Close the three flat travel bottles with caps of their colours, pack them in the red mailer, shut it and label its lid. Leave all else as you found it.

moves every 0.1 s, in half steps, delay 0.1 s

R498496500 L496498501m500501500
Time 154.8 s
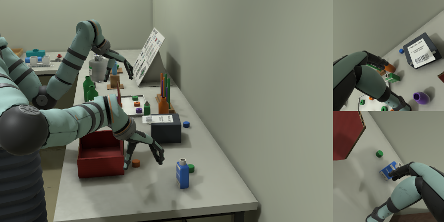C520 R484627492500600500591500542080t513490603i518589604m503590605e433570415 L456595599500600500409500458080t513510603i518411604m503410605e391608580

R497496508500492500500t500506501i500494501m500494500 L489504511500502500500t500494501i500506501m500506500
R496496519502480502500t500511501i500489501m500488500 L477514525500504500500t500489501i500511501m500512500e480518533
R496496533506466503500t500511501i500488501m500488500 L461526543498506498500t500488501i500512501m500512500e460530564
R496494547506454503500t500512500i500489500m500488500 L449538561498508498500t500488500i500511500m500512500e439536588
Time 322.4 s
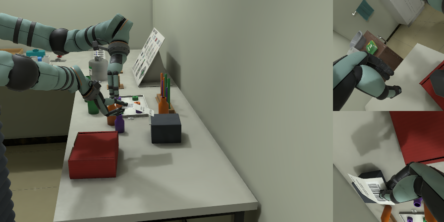C520 R464610565589509545492600496000t512534605i517542605m503543604e407560483 L461586525500600500497500600024t513479605i517442606m504442605e406559591

Rt503517493m501494497
hold
hold
R479494478500498512500 L496514517500496500500
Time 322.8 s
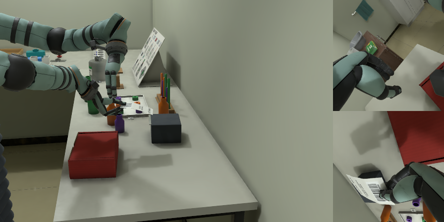C520 R463610566589509545492600496000t512534605i517542605m504543604e406560483 L461586525500600500497500600024t513479605i517442606m504442605e406559590

R456490453501496524500 L492530535500490500500
R437488431501494536500 L490548552500484500500
R425488417498492549500 L490562566500482500500
R422490411499492553500 L493566573500480500500
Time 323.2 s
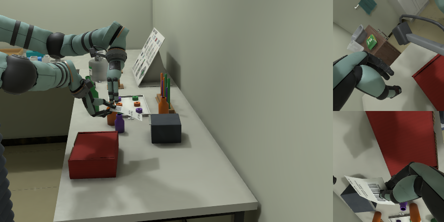C520 R453610555583528548471595495000t512534605i517542605m504543604e411558471 L460595535500600499487501599024t513479605i517442606m504442605e402564597

R429490418498494549500 L493564571502480500500
R453492446498496533500 L493550557502486500500
R477496475498496516500 L493534539500492500500
R489498491 L494518519500496500500
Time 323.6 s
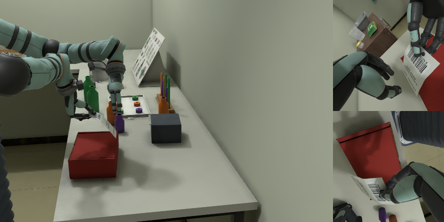C520 R440609540569551551445583492000t512534605i517542605m504543604e414553452 L459608549500600500475500597024t513479605i517442606m504442605e393572607

hold
hold
L498496498
hold
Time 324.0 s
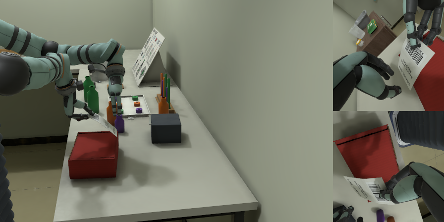C520 R440609540568552551443582492000t512534605i517542605m504543604e414552452 L458610551500600500474500597024t513479605i517442606m504442605e392573608

hold
L498496498
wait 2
R497516494498504500500t504520491i499489495m500493495 L498498496
R495536491496508501500t506529484i498483491m500490493 L495500495
